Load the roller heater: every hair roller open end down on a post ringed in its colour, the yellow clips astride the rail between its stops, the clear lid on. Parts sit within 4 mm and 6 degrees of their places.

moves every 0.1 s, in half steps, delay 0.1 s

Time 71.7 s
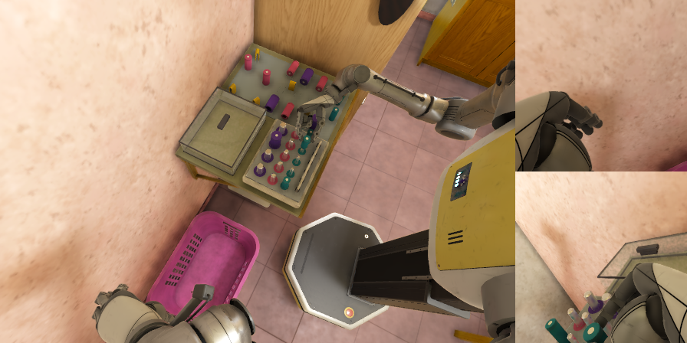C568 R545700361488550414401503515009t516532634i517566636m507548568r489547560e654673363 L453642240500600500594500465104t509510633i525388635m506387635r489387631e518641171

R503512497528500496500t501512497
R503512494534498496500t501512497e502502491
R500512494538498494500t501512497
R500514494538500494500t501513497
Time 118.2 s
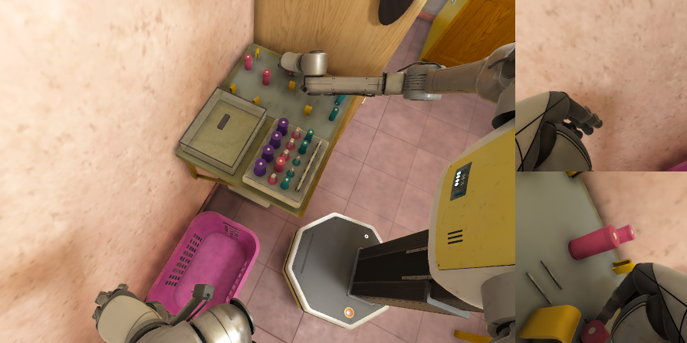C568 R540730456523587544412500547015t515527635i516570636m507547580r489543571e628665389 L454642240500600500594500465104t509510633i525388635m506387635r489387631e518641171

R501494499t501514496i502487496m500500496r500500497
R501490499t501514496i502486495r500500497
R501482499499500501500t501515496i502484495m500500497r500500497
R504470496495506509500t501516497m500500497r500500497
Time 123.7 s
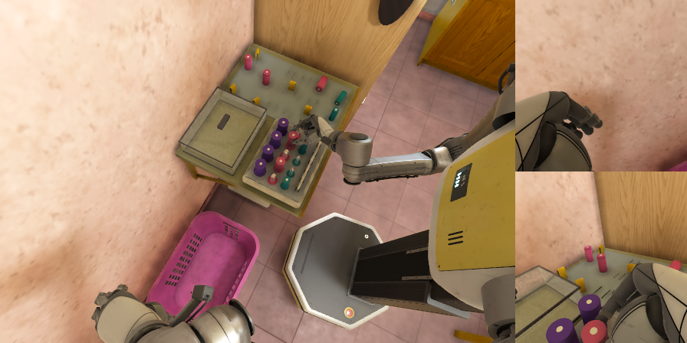C568 R536706366435576504505499600014t515528634i517568636m507549567r488546560e654679338 L453642240500600500594500465104t509510633i525388635m506387635r489387631e518641171

R496508499497500462500t500516496e431514519
R496504499498500460500t500516496e428512537
R497502503499500469500t500516496
R500500503498500485500t500516496
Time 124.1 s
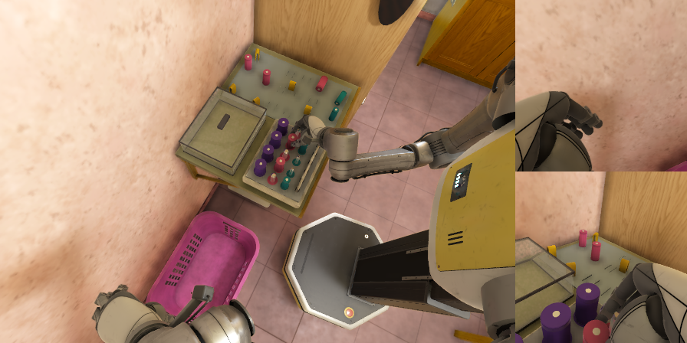C568 R536708366460592502505499600014t515528634i517568636m507549567r488546560e641681344 L453642240500600500594500465104t509510633i525388635m506387635r489387631e518641171

R503498500t500516496
Rt500516496
Rt500516496
R501500501t500508498i500493498
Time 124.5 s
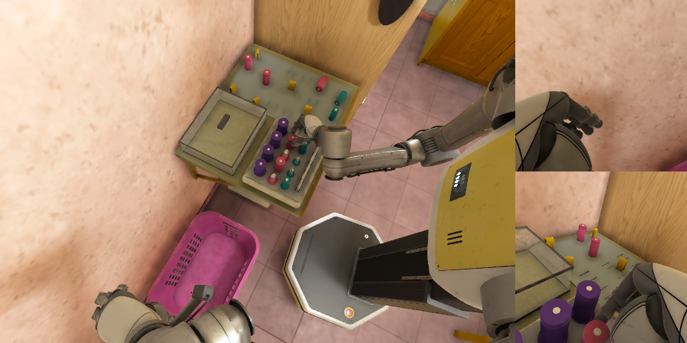C568 R536709366466594502505500600014t515528634i517568636m507549567r488546560e637682345 L453642240500600500594500465104t509510633i525388635m506387635r489387631e518641171

R500502503t500499500i500499500
Ri500501500
hold
R504496501t500500499i500501500
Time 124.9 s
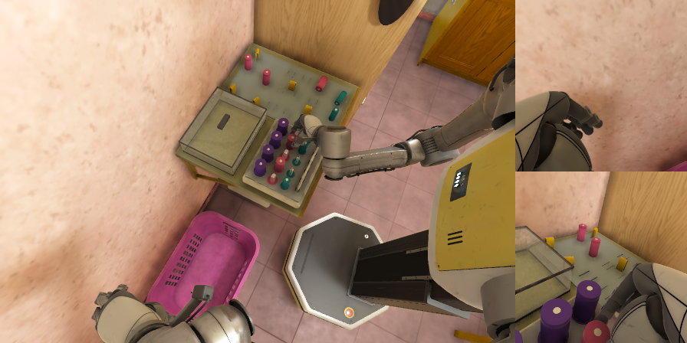C568 R535709366466594502505500600017t515526634i517569636m507549567r488546560e637682345 L453642240500600500594500465104t509510633i525388635m506387635r489387631e518641171

R503490500t500499500i500501500
R501478501t499495500i500505500m500500501r500500501
R503468503500498500500t499493500i500510499m500499506r500498505e488500510
R499460516500494500500t499495500r501497507e488498525
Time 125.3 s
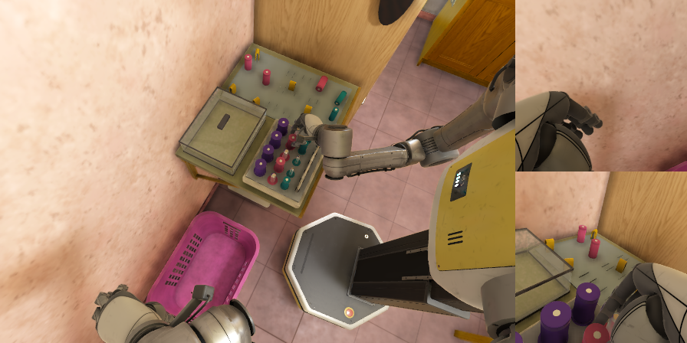C568 R535707366466594502505500600020t514524634i517572636m507549568r488546560e636682344 L453642240500600500594500465104t509510633i525388635m506387635r489387631e518641171

R493454540500490500500t500499500i499504500m500500506r501498507e485494540
R486460566500486500500t500502500m500500506r500499506e485488557
R480476584500484500500m500499506r500500504e489484568
R479490594500486500500e493480572
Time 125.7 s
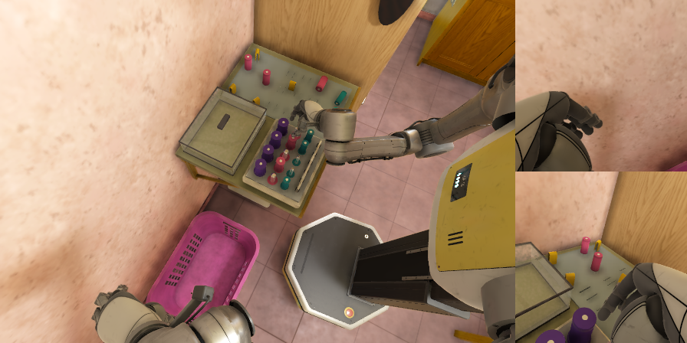C568 R533698374466594499497500600027t514520634i516580635m507548576r489543569e634681353 L453642240500600500594500465104t509510633i525388635m506387635r489387631e518641171

R479498597500486503500e497478571
R479506597500486503500e500476568
R477510596501486501500e497474565
R477514596501486501500e496470561
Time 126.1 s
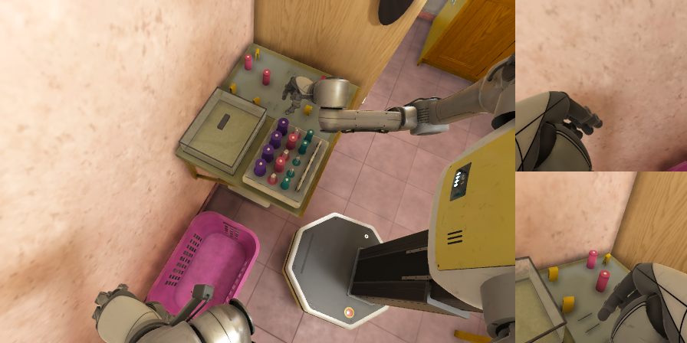C568 R528698394466594495486500599025t514522634i516580636m507547580r489543571e634676368 L453642240500600500594500465104t509510633i525388635m506387635r489387631e518641171

R480520596500486500500e495470558
R480522596500486500500e494470554
R479526594501486501500e489472550
R478528592501486501500e484472547
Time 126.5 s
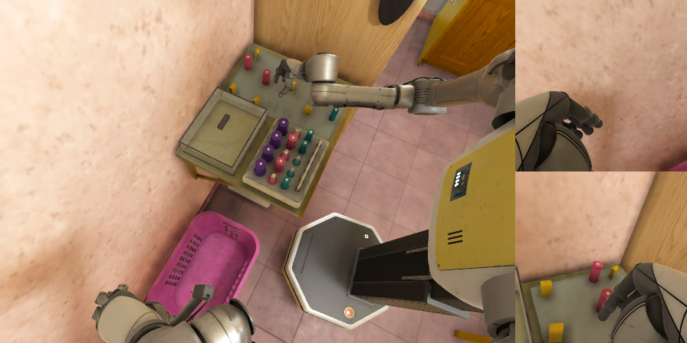C568 R523702415468594491475501597025t514522634i516580636m507547580r489543571e632669381 L453642240500600500594500465104t509510633i525388635m506387635r489387631e518641171

R481532591501486501500e479472543
R483534587500488503500e476472538
R484536577500488503500
R487536561501488501500
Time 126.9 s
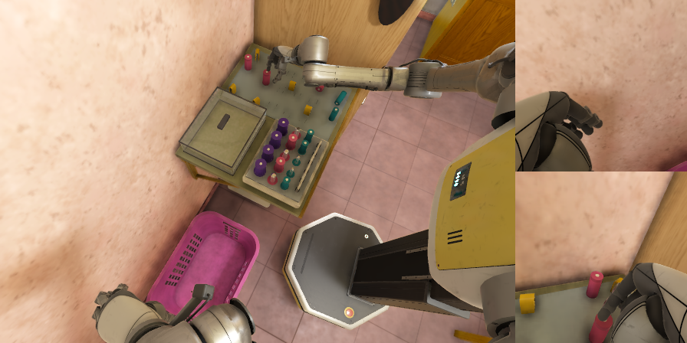C568 R518709435468594487465501594025t514522634i516580636m507547580r489543571e628663391 L453642240500600500594500465104t509510633i525388635m506387635r489387631e518641171

R492532544501492501500
R497528527501494501500
R499524513
R502520504500498500500
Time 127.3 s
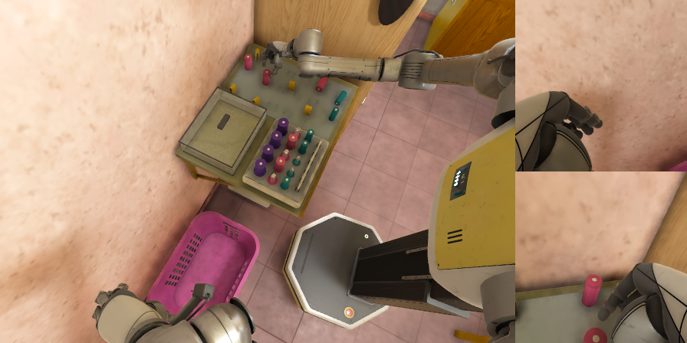C568 R515716445469594485458500591025t514522634i516580636m507547580r489543571e624660395 L453642241500600500594500465104t509510633i525388635m506387635r489387631e518641171

R503516500
R501508499
hold
R501498499
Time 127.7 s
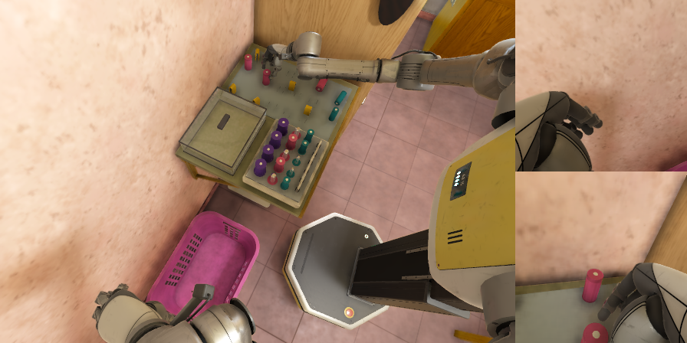C568 R515720446469594485457500590025t514522634i516580636m507547580r489543571e623660395 L454642240500600500594500465104t509510633i525388635m506387635r489387631e518641170

hold
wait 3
R501498496
hold
hold
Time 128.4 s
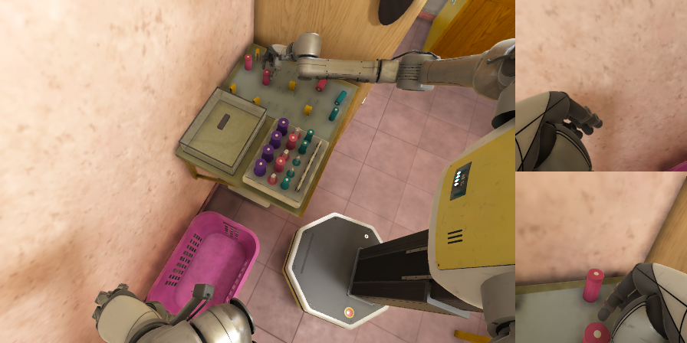C568 R515720445469594485457500590025t514522634i516580636m507547580r489543571e623660395 L454642241500600500594500465104t509510633i525388635m506387635r489387631e518641171

hold
R501500499t500503500i500496500
R503502500t501504500i500495500
R503502500i500494500
R501502499t501504500i500494500
Ri500494500
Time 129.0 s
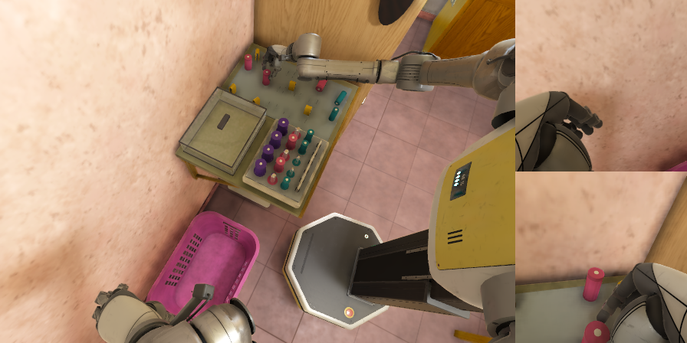C568 R515720446469594485457500590020t514525634i516575636m507547580r489543571e622661394 L454642241500600500594500465104t509510633i525388635m506387635r489387631e518641171

Rt500503501i500494500
Rt501503500i500499499
Rt500503499i500495498
R503492500t500508497i501490497m500500498r500500498
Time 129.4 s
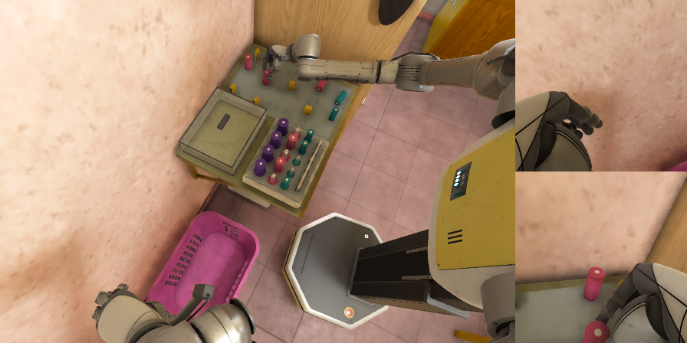C568 R515721445469594485457500590015t515527635i516571636m507547580r489543571e622661394 L454642240500600500594500465104t509510633i525388635m506387635r489387631e518641171

R503484497t501513496i502485496m500500496r500500497
R505478488501502499500t501514497r500500497
R510474477501504499500t501514497m500500497r500500497
R518466457500506500500t501514497m500500497r500500497
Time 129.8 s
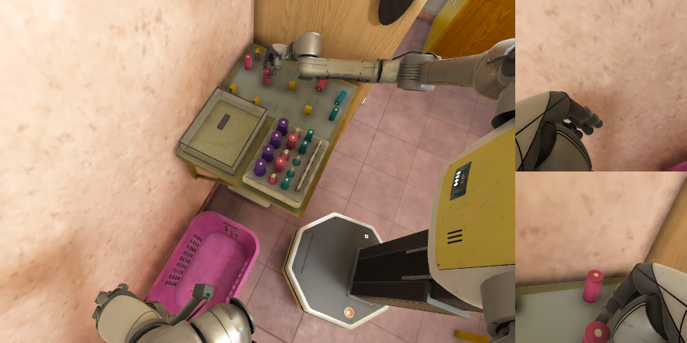C568 R515718445469594486458500591014t515528634i516568635m507547576r489543568e623661394 L453642241500600500594500465104t509510633i525388635m506387635r489387631e518641171

R526460439500508500500t501514497m500500497r500500497
R529458427500508500500t501514497m500500497r500501497e537516477
R530458419500508500500t501514497m500500497r500501497e537516474
R532460415499508501500t501514497m500500497r500501497e533518470
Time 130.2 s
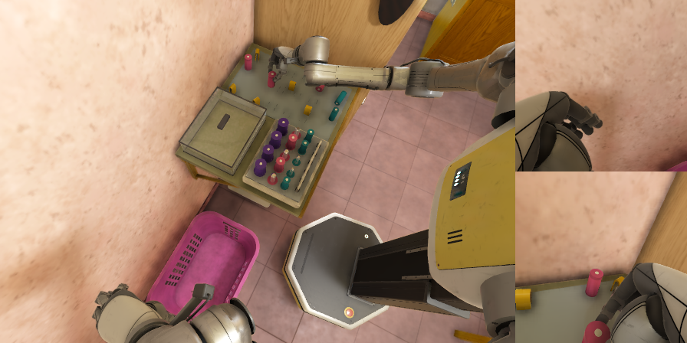C568 R520710433468594488463500593013t515528634i516569635m507547573r489544564e631664390 L454642240500600500594500465104t509510633i525388635m506387635r489387631e518641171

R533460414499508501500t501514497m500500497
R532460415499508499500t501514497m500501497r500501498
R533462414499510499500t501514496
R533466414499510499500t501514496r500502499
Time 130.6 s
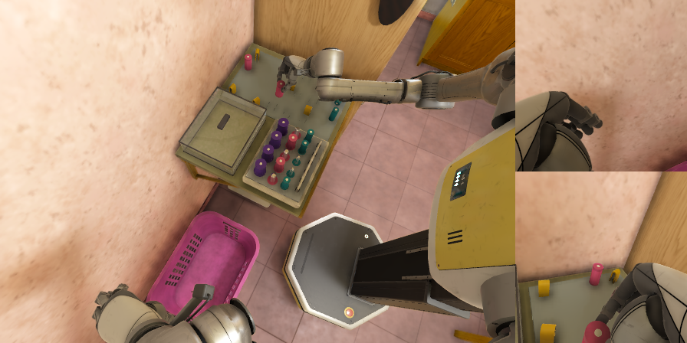C568 R527701414467594490469499595014t515528634i516569635m507548569r489545561e639668382 L454642240500600500594500465104t509510633i525388635m506387635r489387631e518641171

R534466412499508499500t501514496e511518461
R534468412499508499500t500513497e510518460
R533472411500508500500t500513497e505522453
R533478414500508500500t500513497e502522450
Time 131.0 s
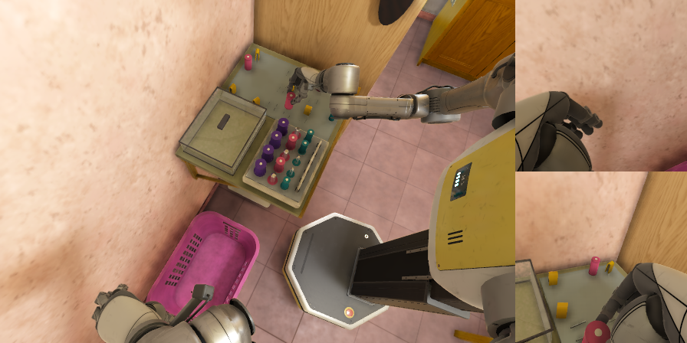C568 R534694396466594492476500597014t515528634i516569635m507548568r489547560e642673372 L453642240500600500594500465104t509510633i525388635m506387635r489387631e518641171

R530484419499508499500t500513497e501520449
R524500438499508499500t500513497e502514456
R517512458499506499500t500514497
R509520478t500514497
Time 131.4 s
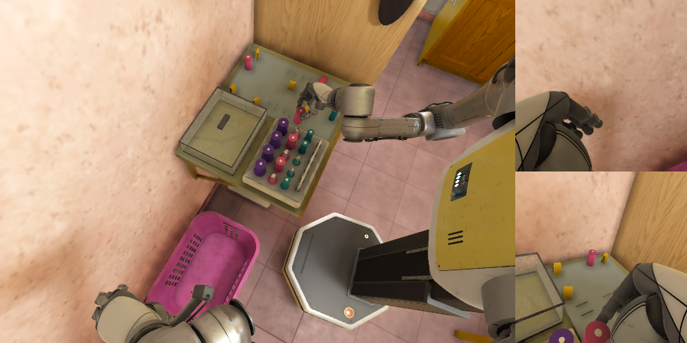C568 R540691379466594495483499599014t515528634i516569635m507548568r489547560e644677362 L453642240500600500594500465104t509510633i525388635m506387635r489387631e518641171

R504520493t500514497
R501512499t500514496
R503504500t500514496
Rt500514496
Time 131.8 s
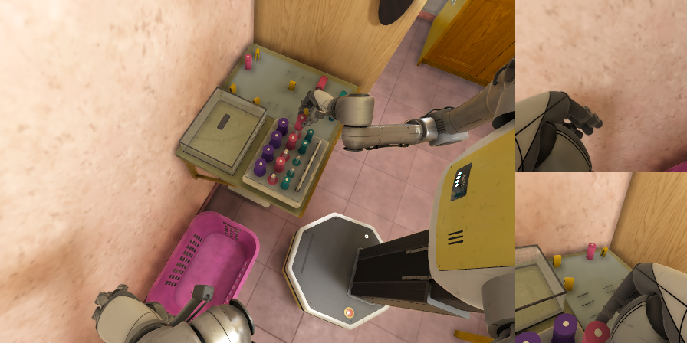C568 R541694376466594495484500599014t515528634i516569635m507548568r489547560e645677359 L453642240500600500594500465104t509510633i525388635m506387635r489387631e518641171

Rt500513497
R501498501t500513497
R500502503499500501500t500513497
R502508504t500514497
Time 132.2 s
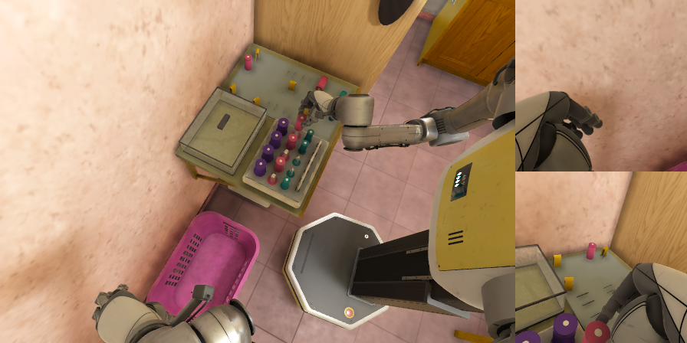C568 R541695376466594494484500599014t515528634i516569635m507548568r489547560e645677359 L453642240500600500594500465104t509510633i525388635m506387635r489387631e518641171

R503518503497500500500t500514497
R503524503t500514497
R503526500t500514496
R503526500t500514496e507498501
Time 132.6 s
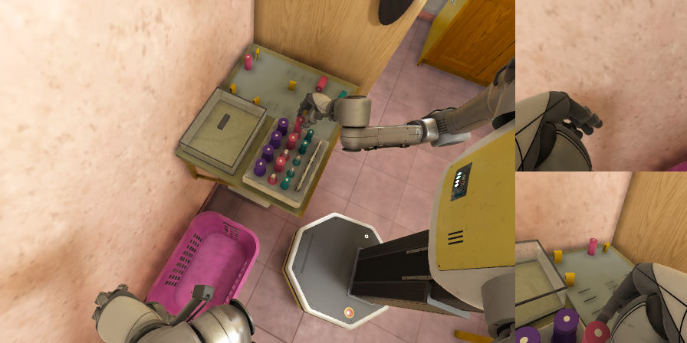C568 R541699377466594493484501599014t515528634i516569635m507548568r489547560e647677358 L453642240500600500594500465104t509510633i525388635m506387635r489387631e518641171

R503526500t500514496e507498501
R503526500t500513497e506500497
R503524500t500513497e506500497
R503522500t500513497e504500498
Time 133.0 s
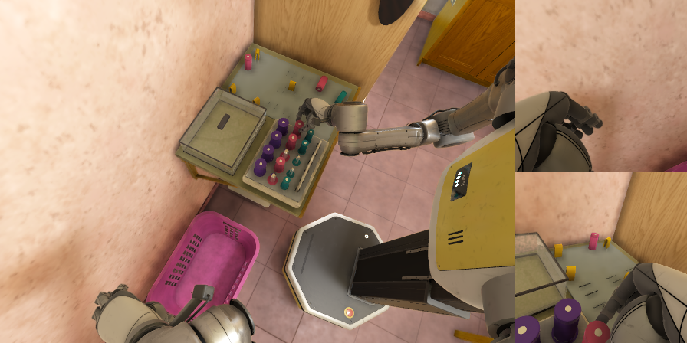C568 R541705377466594493484501599014t515528634i516569635m507548568r489547560e648677357 L453642240500600500594500465104t509510633i525388635m506387635r489387631e518641171

R501516501t500514497
R501508501t500514497
Rt500514497
R503500500t500514496
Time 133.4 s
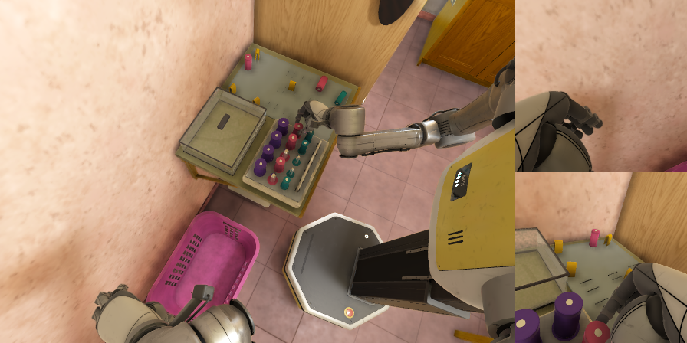C568 R541708377466594493484501599014t515528634i516569635m507548568r489547560e649677357 L453642240500600500594500465104t509510633i525388635m506387635r489387631e518641171

Rt500514496
Rt500514496
Rt500514497
Rt500514497
Rt500514497
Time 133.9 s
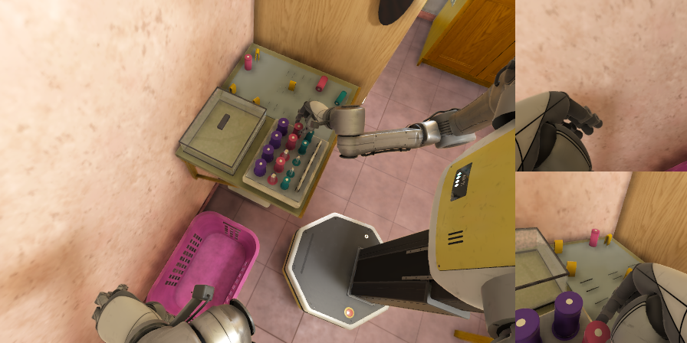C568 R541708377466594493484501599014t515528634i516569635m507548568r489547560e649677357 L453642240500600500594500465104t509510633i525388635m506387635r489387631e518641171

R503500503t500514496
Rt500514496
Rt500514496
Rt500514497i502487497
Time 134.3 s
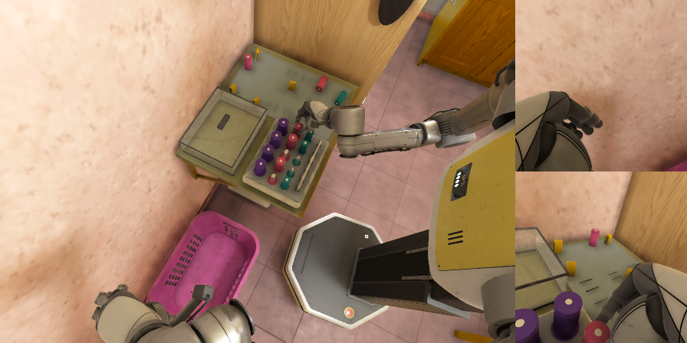C568 R541709377466594493484501599014t515528634i516569635m507548568r489547560e649677357 L453642240500600500594500465104t509510633i525388635m506387635r489387631e518641171

Rt500514497
Rt500507498i501493498
R501500501t500499500i500500499
R501502501
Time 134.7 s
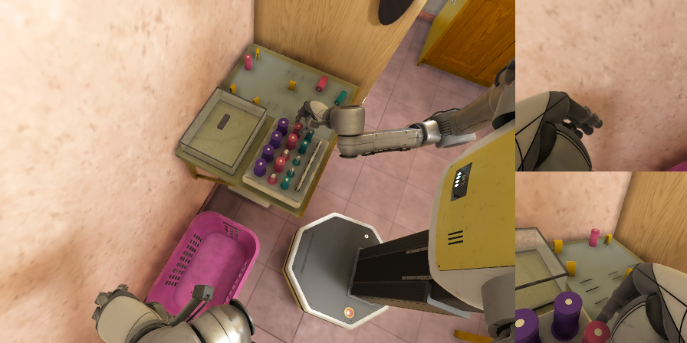C568 R541709377466594493484501599014t515528634i516569636m507548568r489547560e649677357 L453642240500600500594500465104t509510633i525388635m506387635r489387631e518641171

Ri500501500
R503496500t500499500
R503488500i500501500
R501478501t499495500i500505500m500500501
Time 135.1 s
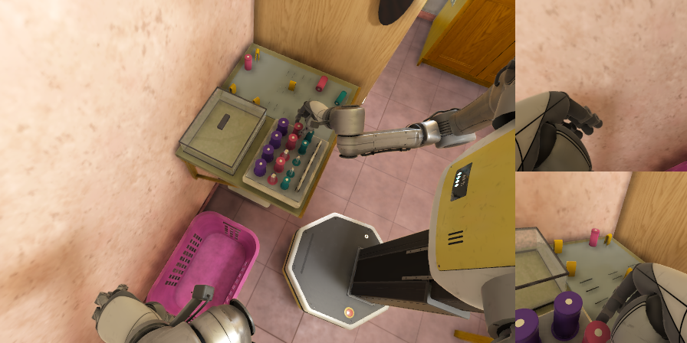C568 R541709377466594493484501599017t515526634i516571635m507548568r489547560e649677357 L453642240500600500594500465104t509510633i525388635m506387635r489387631e518641171

R500470503t499494500i500508500m500499506r500498505
R492468520500502500500i500507500
R478470548500504500500t500499500m499500507r500499506e465498535
R465478571m499500506r500499506e455494549
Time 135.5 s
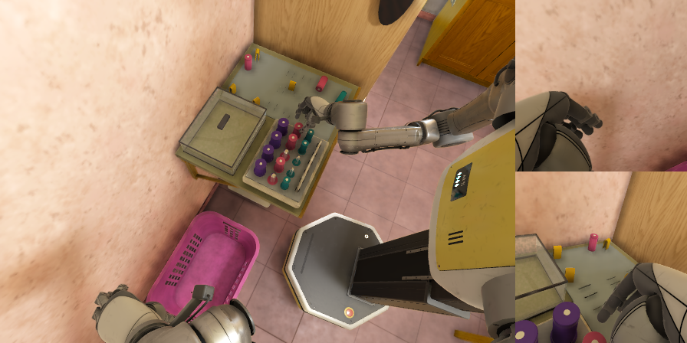C568 R540703379466594493484501599026t514521634i516578635m507547573r489545564e647677358 L454642240500600500594500465104t509510633i525388635m506387635r489387631e518641171

R460490582500504500500i500501500m500500505r500499505e453492549
R458496587r500499504e454490547
R457500588501504501500m500500502e452488546
R458502587e452486543
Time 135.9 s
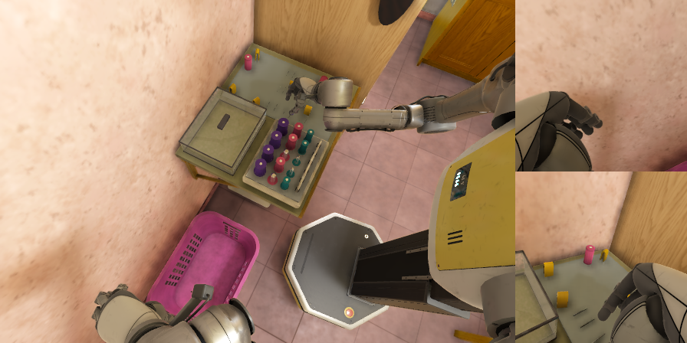C568 R531700396466594494487502599026t514521634i516580635m507547579r489544570e638675369 L453642240500600500594500465104t509510633i525388635m506387635r489387631e518641171

R458504587501504501500e452484540
R457506588e451482539
R457510588503504500500e449480538
R457512585503504500500e448480536
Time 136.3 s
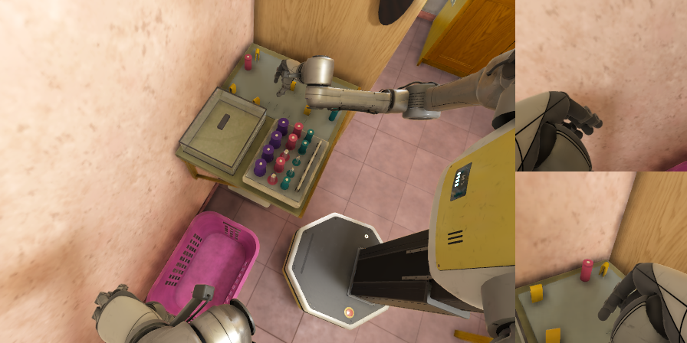C568 R521702416466594495489502599026t514521634i516580635m507547580r489544571e627672378 L453642240500600500594500465104t509510633i525388635m506387635r489387631e518641171

R458512587501504501500
R460514585501504501500
R460516585
R457520585503504500500
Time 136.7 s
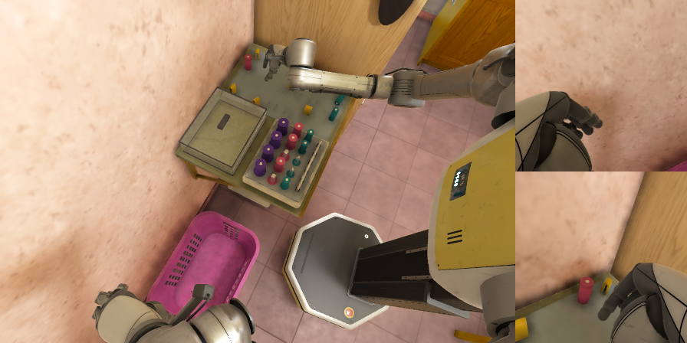C568 R511705435466594496492501600026t514521634i516580635m507547580r489544571e616667386 L453642240500600500594500465104t509510633i525388635m506387635r489387631e518641171

R457522585
R460524580501504501500
R465526574501504501500
R473526559503504500500
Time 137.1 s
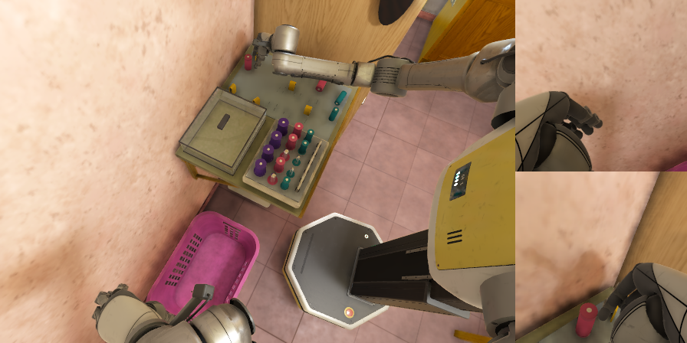C568 R502710453466594497494501600026t514521634i516580635m507547580r489544571e601661391 L453642240500600500594500465104t509510633i525388635m506387635r489387631e518641171

R481524542
R488522525501502501500
R495522512501502501500
R499518504
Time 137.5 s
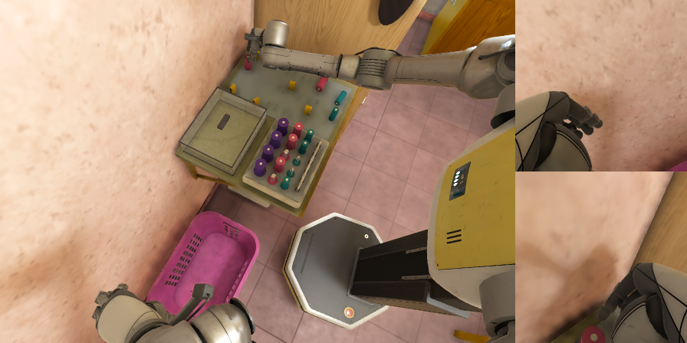C568 R496716464466594498496501600026t514521634i516580635m507547580r489544571e589655392 L453642241500600500594500465104t509510633i525388635m506387635r489387631e518641170

R503514500
R503508497
hold
R501500499
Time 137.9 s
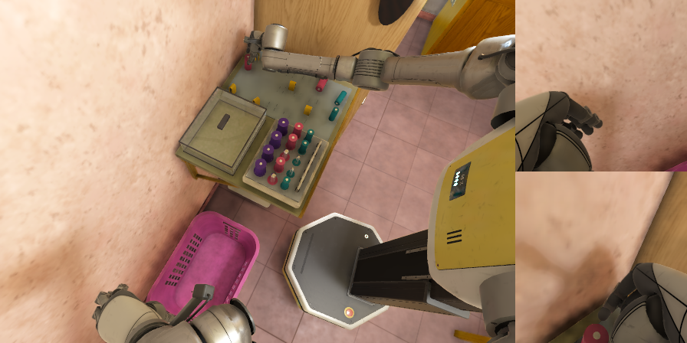C568 R496719465466594499497500600026t514521634i516580635m507547580r489544571e587655391 L454642240500600500594500465104t509510633i525388635m506387635r489387631e518641170

hold
hold
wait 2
R503496497
hold
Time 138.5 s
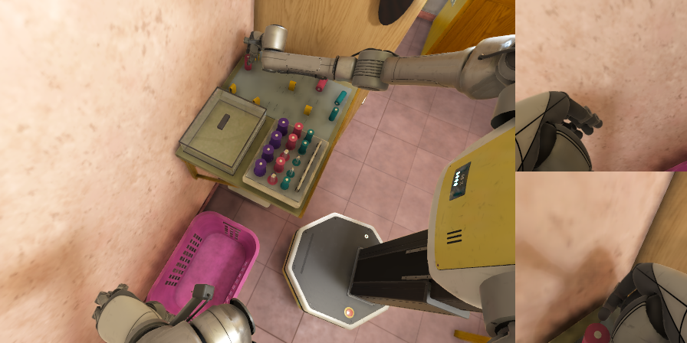C568 R496720465466594499497500600026t514521634i516580635m507547580r489544571e587655391 L453642240500600500594500465104t509510633i525388635m506387635r489387631e518641170

hold
hold
R503500500t501503500i500497500
R503502500t501505500i500496500
R503502497i500496500
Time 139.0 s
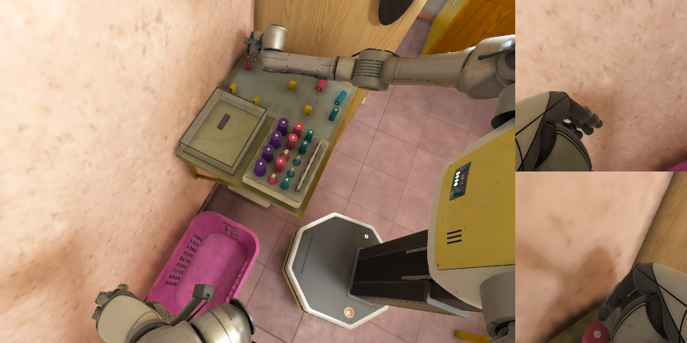C568 R496720465466594499497500600024t514523634i516579635m507547580r489544571e587655391 L453642240500600500594500465104t509510633i525388635m506387635r489387631e518641170

R503502497t501504500i500496500
Rt501503500i500496500
Rt501503500i500496500
Rt501503500i500496500
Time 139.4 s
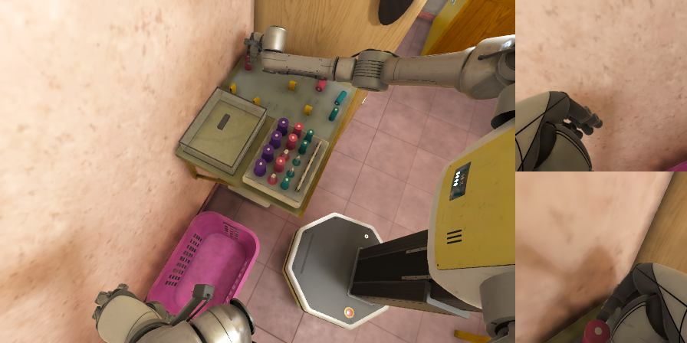C568 R496721464466594499497500600017t515528634i517574635m507547580r489544571e587655390 L453642240500600500594500465104t509510633i525388635m506387635r489387631e518641170

R503496500t501503500i500496500
R503490500t500501500i500498500
R503482497t501507498i501493498m500500498r500500498e506496508
R506476484500492500500t501512497i502488497m500500496r500500497e523502510
